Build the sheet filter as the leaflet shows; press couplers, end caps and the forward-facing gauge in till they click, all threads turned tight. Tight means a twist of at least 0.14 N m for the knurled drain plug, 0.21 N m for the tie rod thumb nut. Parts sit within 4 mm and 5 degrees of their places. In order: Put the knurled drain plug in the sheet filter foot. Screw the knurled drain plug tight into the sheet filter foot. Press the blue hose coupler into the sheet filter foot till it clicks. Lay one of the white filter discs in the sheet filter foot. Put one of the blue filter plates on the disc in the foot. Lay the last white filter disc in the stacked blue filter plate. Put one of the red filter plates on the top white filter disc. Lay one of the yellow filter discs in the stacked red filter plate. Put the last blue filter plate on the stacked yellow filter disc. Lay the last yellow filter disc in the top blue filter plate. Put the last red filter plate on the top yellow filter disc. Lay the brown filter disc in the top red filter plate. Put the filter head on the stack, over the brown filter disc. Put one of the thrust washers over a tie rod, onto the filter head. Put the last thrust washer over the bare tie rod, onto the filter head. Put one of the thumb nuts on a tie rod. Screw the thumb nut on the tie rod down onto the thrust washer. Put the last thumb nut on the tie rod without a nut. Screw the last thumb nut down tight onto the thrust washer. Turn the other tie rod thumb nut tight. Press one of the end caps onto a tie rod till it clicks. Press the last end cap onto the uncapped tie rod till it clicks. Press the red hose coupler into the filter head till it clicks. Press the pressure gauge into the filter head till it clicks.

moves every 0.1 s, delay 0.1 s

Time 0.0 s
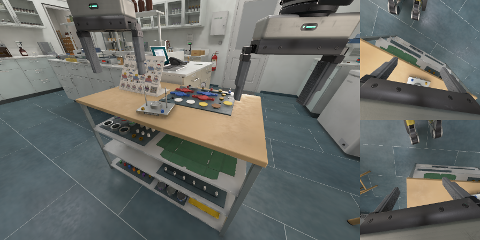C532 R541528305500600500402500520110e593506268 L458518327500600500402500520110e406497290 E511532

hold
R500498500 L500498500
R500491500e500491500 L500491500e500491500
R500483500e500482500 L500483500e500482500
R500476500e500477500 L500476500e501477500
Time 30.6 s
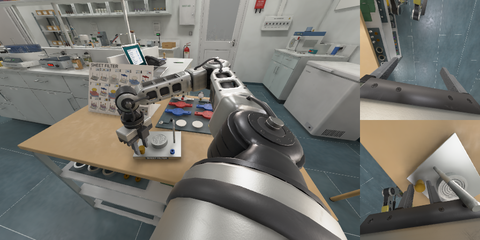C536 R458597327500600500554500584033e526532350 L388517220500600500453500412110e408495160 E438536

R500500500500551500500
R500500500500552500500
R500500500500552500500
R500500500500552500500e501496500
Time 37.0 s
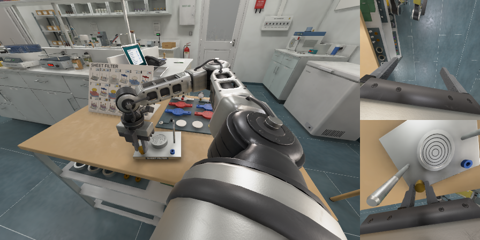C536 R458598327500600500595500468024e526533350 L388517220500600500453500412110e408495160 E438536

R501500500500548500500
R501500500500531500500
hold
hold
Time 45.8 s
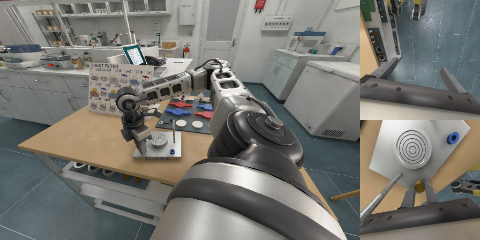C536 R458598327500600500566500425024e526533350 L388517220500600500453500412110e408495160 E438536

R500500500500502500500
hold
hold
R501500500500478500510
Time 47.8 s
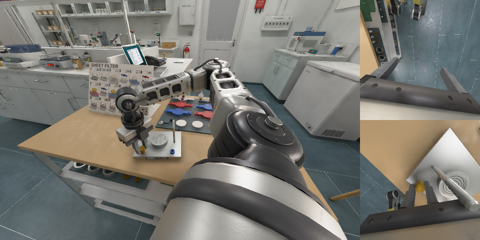C536 R458598327500600500568500574024e526533350 L388517220500600500453500412110e408495160 E438536

R500500500500552500500e501498500
R500500500500551500500
R500500500500551500500
R500500500500552500500
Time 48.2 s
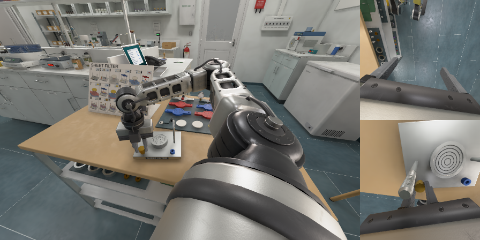C536 R458598327500600500600500506024e526533350 L388517220500600500453500412110e408495160 E438536

R500500500501552500500
R500500500501552500500e499499500
R501500500500548500500
R501500500500530500500
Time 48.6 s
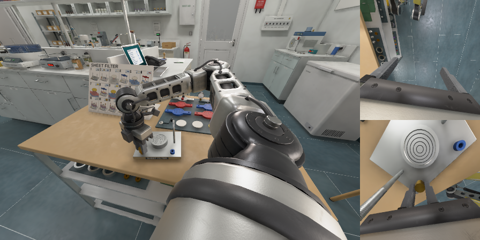C536 R458598327500600500576500435024e526533350 L388517220500600500453500412110e408495160 E438536

R501500500500511500500
hold
hold
R501500500500479500510
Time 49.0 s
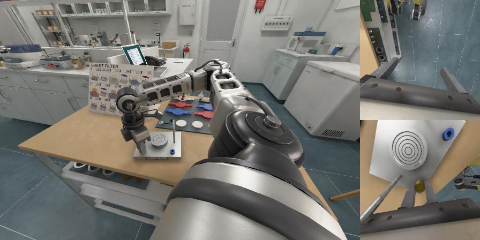C536 R458598327500600500563500423024e526533350 L388517220500600500453500412110e408495159 E438536

R501500500500457500508e498497499
R500500500500448500500
R499500500500448500500
R500500500500448500500
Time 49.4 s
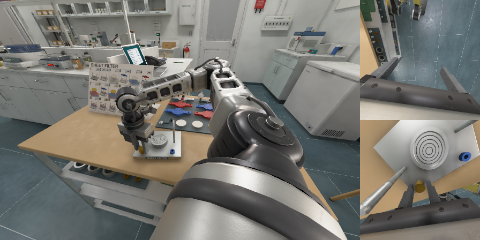C536 R458598327500600500596500471032e526532350 L388517220500600500453500412110e408495160 E438536

R500500500500448500500
R500500500500449500500
R500500500500449500500e500497500
R500500500500448500500
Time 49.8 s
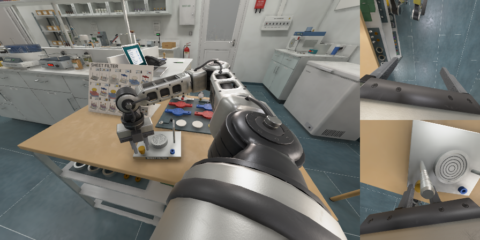C536 R458598327500600500589500546032e526533350 L388517220500600500453500412110e408495160 E438536

R500500500500451500500
R500500500500470500500
R500500500500489500500
hold
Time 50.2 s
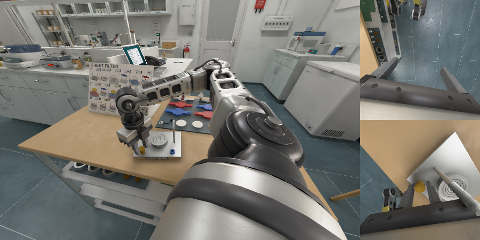C536 R458598327500600500551500586032e526533350 L388517220500600500453500412110e408495160 E438536

hold
R500500500500522500468
R500500500500543500500
R500500500500551501500e502499500
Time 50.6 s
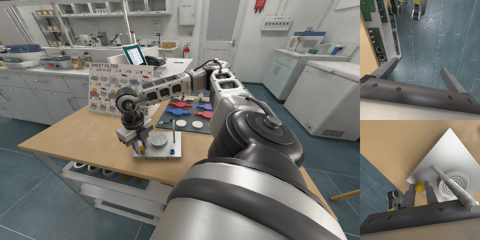C536 R458598327500600500568500573025e526533350 L388517220500600500453500412110e408495160 E438536

R500500500500552500500
R500500500500552500500
R500500500500552500500
R500500500500552500500e501499500
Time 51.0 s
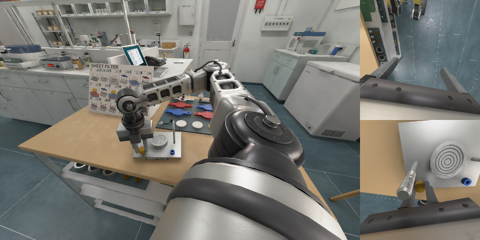C536 R458599327500600500600500506024e526534350 L388517220500600500453500412110e408495159 E438536

R500500500500552500500
R500500500500551500500
R501500500500548500500
R501500500500530500500
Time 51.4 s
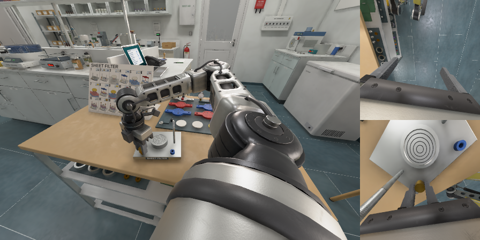C536 R458598327500600500576500435024e526534350 L388517220500600500453500412110e408495159 E438536

R501500500500511500500
hold
hold
R501500500500478500510e498496499
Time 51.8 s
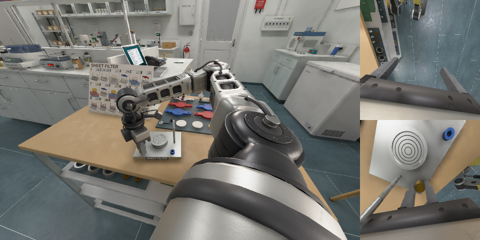C536 R458598327500600500563500422024e526534350 L388517220500600500453500412110e408495159 E438536

R501500500500457500508
R500499500500449500500
R500500500500448500500
R500500500500448500500
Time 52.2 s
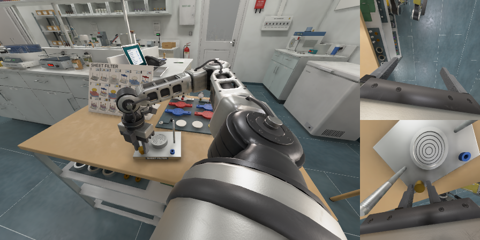C536 R459598327500600500596500471032e526533350 L388517220500600500453500412110e408495160 E438536

R500500500500448500500
R500500500500449500500e500498500
R500500500500449500500
R499500500500448500500
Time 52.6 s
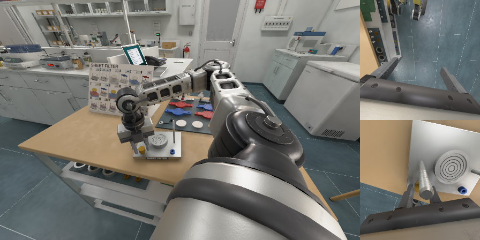C536 R459598327500600500589500545032e526533350 L388517220500600500453500412110e408495160 E438536

R500500500500451500500
R500500500500470500500
R500500500500489500500
hold
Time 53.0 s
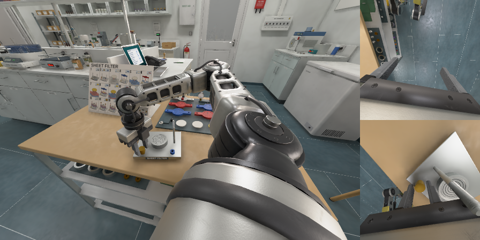C536 R459598327500600500551500586032e526534350 L388517220500600500453500412110e408495160 E438536

hold
R500500500500522500468e501496500
R500500500500543500500
R500500500500551500500
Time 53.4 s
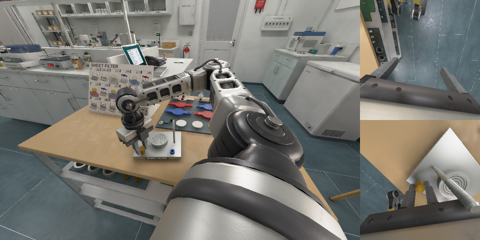C536 R458598327500600500568500573024e526533350 L388517220500600500453500412110e408495160 E438536

R500500500500552500500
R500500500500552500500
R500500500500552500500e501497500
R500500500500552500500
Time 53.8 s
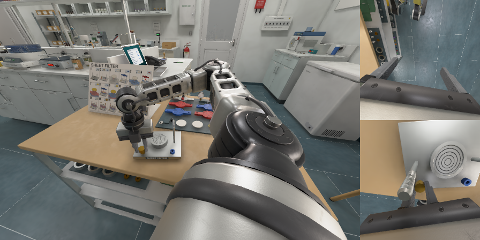C536 R458598327500600500600500506024e526533350 L388517220500600500453500412110e408495160 E438536

R500500500500550500500
R500500500500496500500
hold
hold
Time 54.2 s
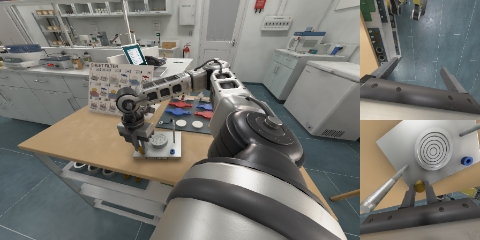C536 R458598327500600500598500480024e526533350 L388517220500600500453500412110e408495160 E438536

hold
hold
R500500500500518500500
R500500500500538500500e501496500
R500500500500546500500
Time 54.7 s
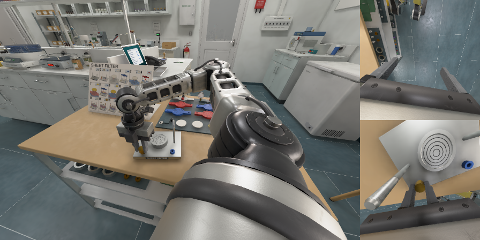C536 R458598327500600500596500472024e526533350 L388517220500600500453500412110e408495160 E438536

R500500500500544499500
R500500500500529499500
hold
hold
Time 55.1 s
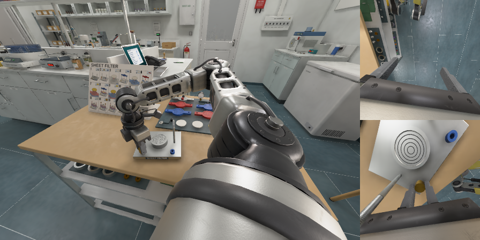C536 R458598327500600500566500425025e525532350 L388517220500600500453500412110e408495160 E438536

R501500500500501500500
hold
R501500500500501500510
R501500500500501500508
R500500500500498500500
